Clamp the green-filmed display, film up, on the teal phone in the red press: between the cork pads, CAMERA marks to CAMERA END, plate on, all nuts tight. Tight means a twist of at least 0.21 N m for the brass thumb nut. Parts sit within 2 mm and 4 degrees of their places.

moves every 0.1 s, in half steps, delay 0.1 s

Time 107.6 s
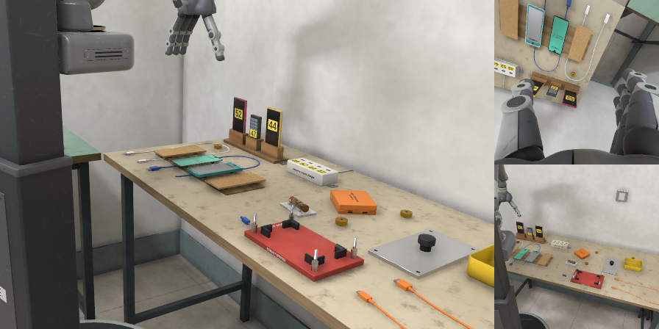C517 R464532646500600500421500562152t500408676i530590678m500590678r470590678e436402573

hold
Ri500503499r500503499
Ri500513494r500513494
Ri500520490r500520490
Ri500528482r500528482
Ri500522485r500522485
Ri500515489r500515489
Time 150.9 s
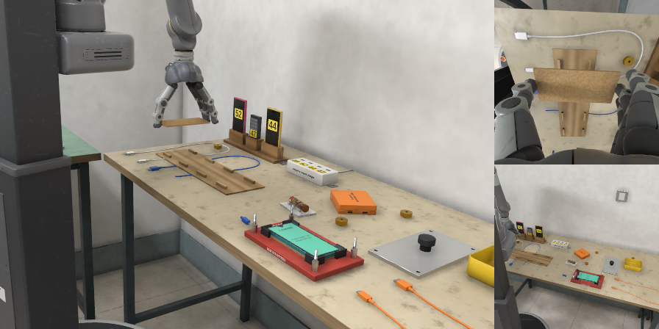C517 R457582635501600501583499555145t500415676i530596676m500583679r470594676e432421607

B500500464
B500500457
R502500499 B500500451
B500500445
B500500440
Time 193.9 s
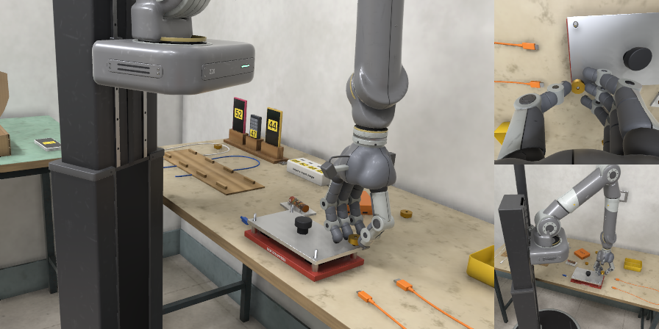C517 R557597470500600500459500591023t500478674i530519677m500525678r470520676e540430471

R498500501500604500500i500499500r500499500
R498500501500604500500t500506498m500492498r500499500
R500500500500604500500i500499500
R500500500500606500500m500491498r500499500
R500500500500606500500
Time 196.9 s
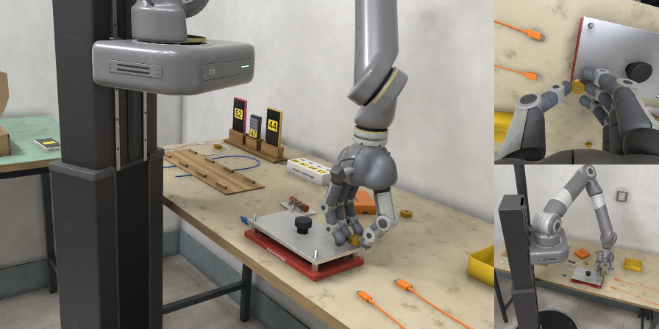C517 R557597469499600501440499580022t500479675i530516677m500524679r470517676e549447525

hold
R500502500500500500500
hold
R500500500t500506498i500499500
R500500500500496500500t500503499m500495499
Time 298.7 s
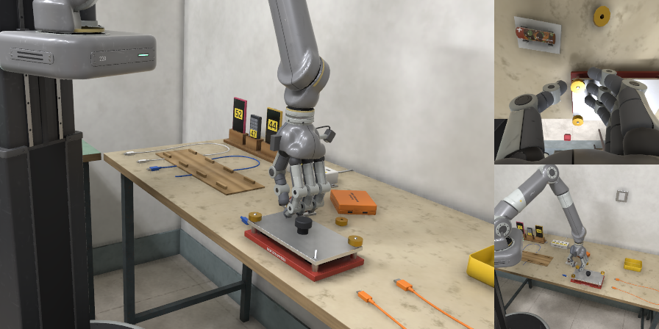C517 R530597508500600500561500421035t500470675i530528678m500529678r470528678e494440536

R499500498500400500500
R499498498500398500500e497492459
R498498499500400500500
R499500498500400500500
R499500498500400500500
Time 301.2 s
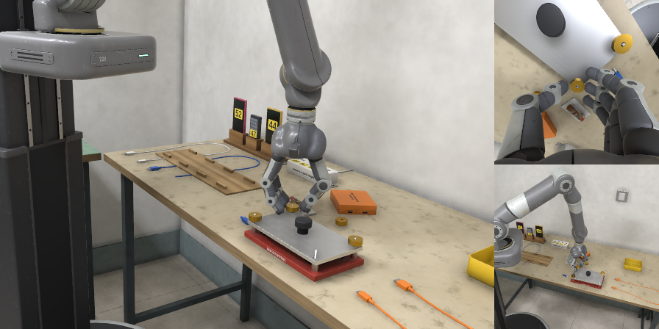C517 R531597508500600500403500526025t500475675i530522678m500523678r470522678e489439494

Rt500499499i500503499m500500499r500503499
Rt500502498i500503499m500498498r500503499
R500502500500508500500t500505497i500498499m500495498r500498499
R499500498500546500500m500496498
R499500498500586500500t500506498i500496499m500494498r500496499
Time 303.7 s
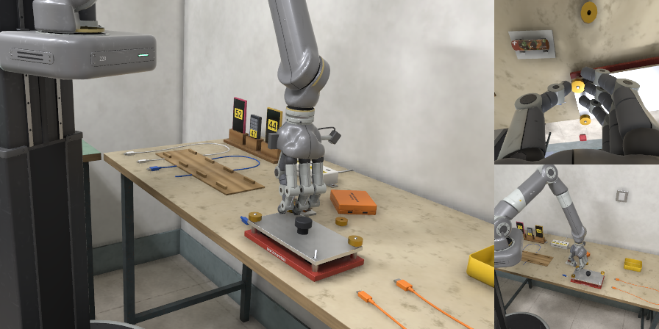C517 R530597508500600500527500404022t500479675i530516676m500524679r470516676e494441540

R500502500500608500500
R500502500500606500500e498532561
R502500499498606501500
R502500499498606501500
R500502500500608500500
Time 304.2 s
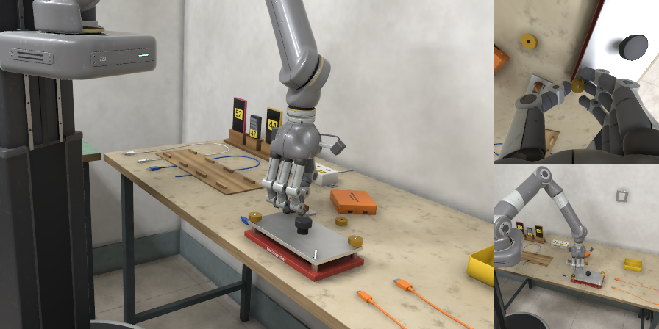C517 R531597508500600500431500428022t500479675i530516676m500524679r470516676e494449556

R499502498500608500500
R499502498500606500500
R499502498500606500500
R499502498500606500500
R499502498500598500500
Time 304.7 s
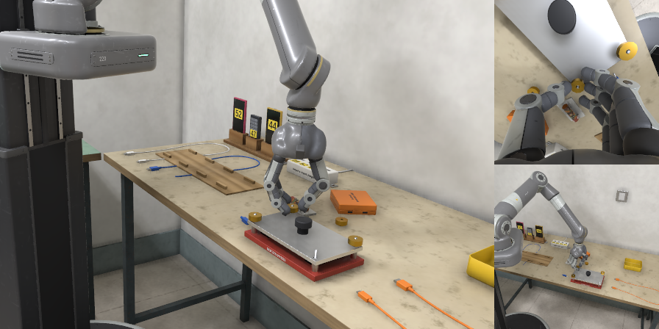C517 R531597508500600500403500522022t500479675i530516676m500524679r470516676e493458567

R497500497500562500500e496524522
R498500499500522500500
hold
hold
R498502499501500502500t500504499m500492498
Rt500502499m500497499
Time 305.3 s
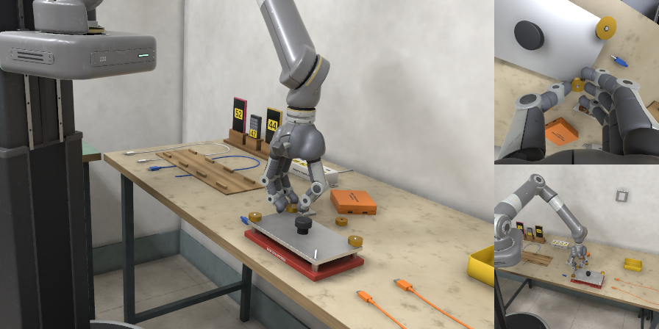C517 R531597508501600500418500557022t500479675i530516676m500524679r470516676e492463572

Rt500499500i500501500m500501500r500501500
R498500499t500498500i500502500m500502500r500502500
Rt500497500i500504500m500503500r500504500
Rt500496500i500505500m500504500r500505500
Rt500491501i500510501m500505500r500510501
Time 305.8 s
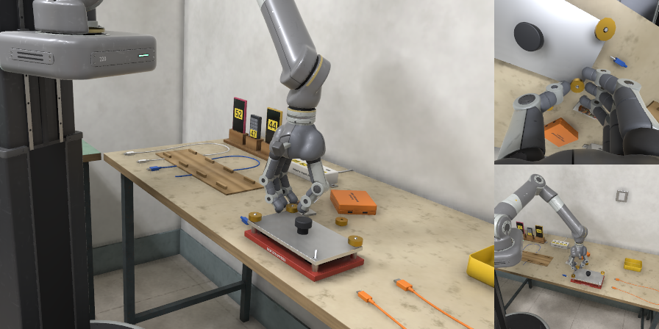C517 R531597508500600500418500557027t500476675i530518676m500526679r470518676e492463571

Ri500510501r500510501
Rt500495500i500508501m500502499r500508501
Rt500498500
Rt500499500
hold
R500498500i500501501r500501501
R500482500
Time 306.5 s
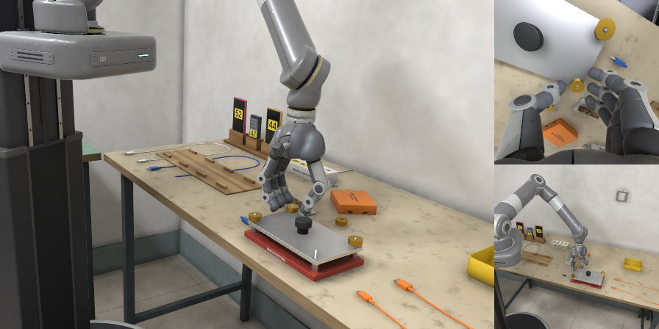C517 R531597508500600500418500557039t500468675i530529677m500530678r470529677e492463571

R502462499
R511444503500490500500
R525438508500476500500
R553454519500454500500
R576476527500432500500
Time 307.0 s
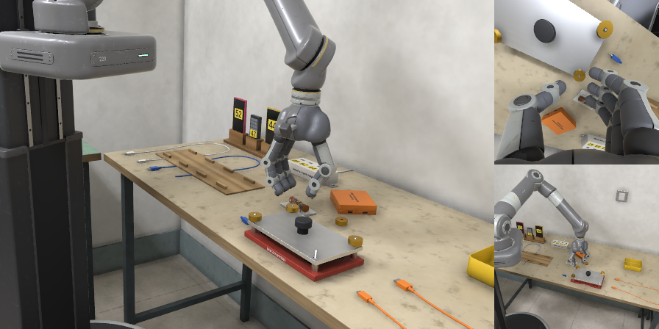C517 R533586509500600500413500550039t500468675i530530678m500530678r470530678e489455571

R589496530500422500500
R587512530500422500500
R571534524500436500500
R553550519499454498500
R530552511501474498500
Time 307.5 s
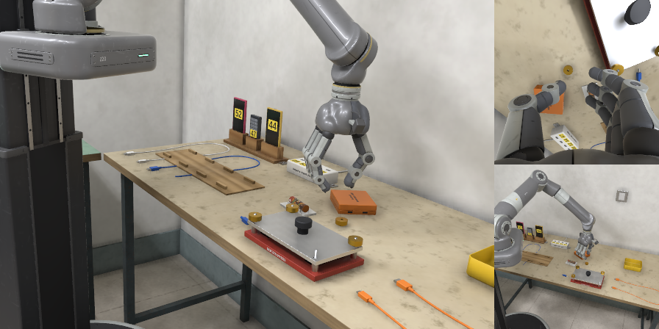C517 R555586516499600500401499484039t500468675i530530678m500530678r470530678e494458565

R509542504501490498500
R500526500
R500508500499500498500
R500500500
hold
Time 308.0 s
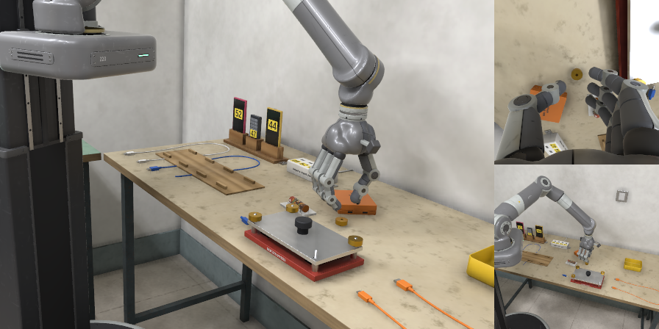C517 R559595517500600500404500472039t500468675i530530678m500530678r470530678e497464562

hold
R499514496
R500530494
R500538492
R500538494
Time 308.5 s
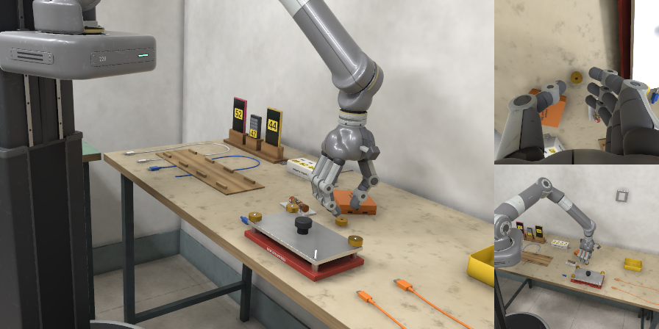C517 R559600516500600500404500472039t500468675i530530678m500530678r470530678e498467562

R499530496
R500520500
R500514500e503518503
R498512501e501512504
R500508500e502506499
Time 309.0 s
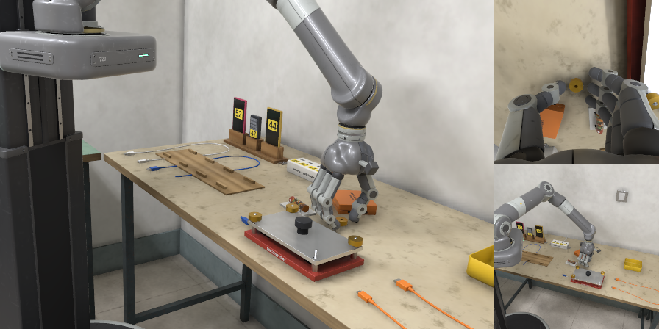C517 R559607516500600500404500472039t500468675i530530678m500530678r470530678e500472561

hold
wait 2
Rt500507500i500492500m500493500r500492500
Rt500511500i500488500m500488500r500488500
Rt500511500i500487500r500487500
Rt500501500i500499500m500499500r500499500
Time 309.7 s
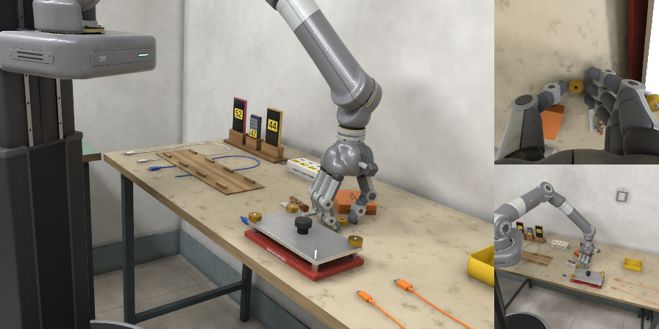C517 R559607516500600500404500472030t500473676i530524678m500525678r470525678e500473561

Rt500502499i500501499m500499499r500501499
Rt500504498i500500499m500498499r500500499
R498496501t500506498m500496499
R498490501
R500480500t500506498i500497499m500494498r500497499
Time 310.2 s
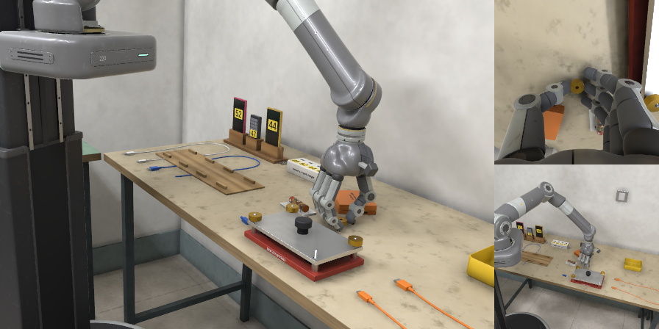C517 R559607516500600500404500472024t500476675i530520678m500524678r470520678e500473561

R500474500
R499462498t500505499m500493498
R499444498
R498430494500486500500
R493426483501458502500i500499500r500499500
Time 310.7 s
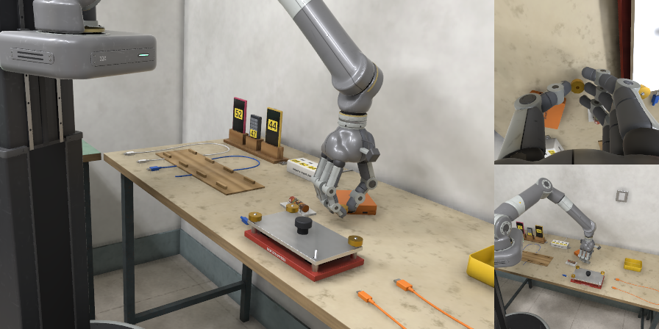C517 R559597516500600500404500472023t500478675i530517677m500524678r470517677e498466562

R491434473501434502500
R489456468501420502500
R487476466500414500500
R488488464500414500500
R489494466501414502500
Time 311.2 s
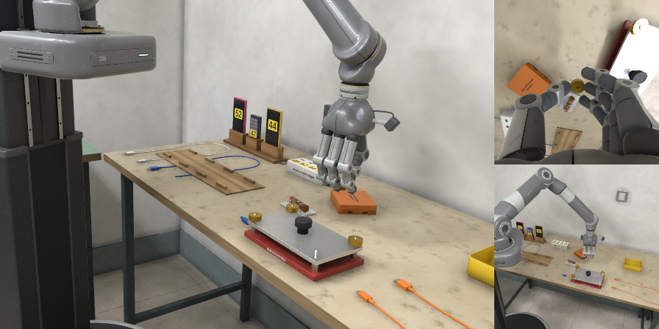C517 R557583509500600500439500421023t500478675i530516677m500524678r470516677e495449552

R487498466501412502500e502478446
R487500466500412500500e500478446
R486500464500412500500e499478442
R488498464500414500500e498480440
R489500466502414499500e496482439
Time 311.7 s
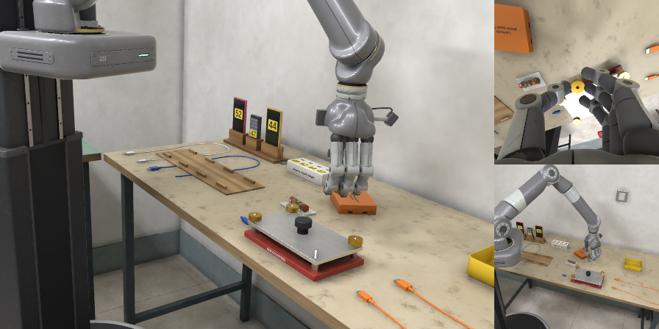C517 R553582499500600500519500402023t500478675i530516677m500524678r470516677e495442536

R487500466502412499500
R486498464500412500500
R487498466500414500500
R487500466500414500500
R489500466500412500500
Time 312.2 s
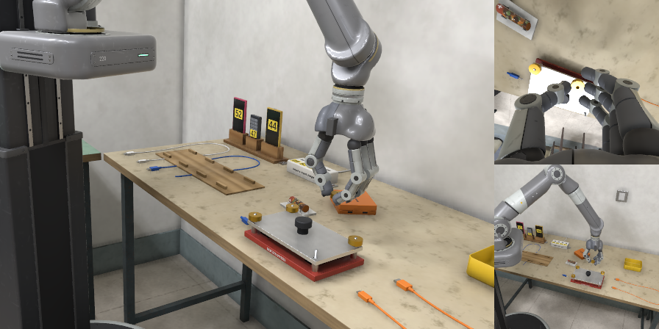C517 R550582490500600500586500449023t500478675i530516677m500524678r470516677e493438519

R486500464500412500500
R486500464500412500500
R487498466500414500500
R487498466500414500500
R487500466500412500500
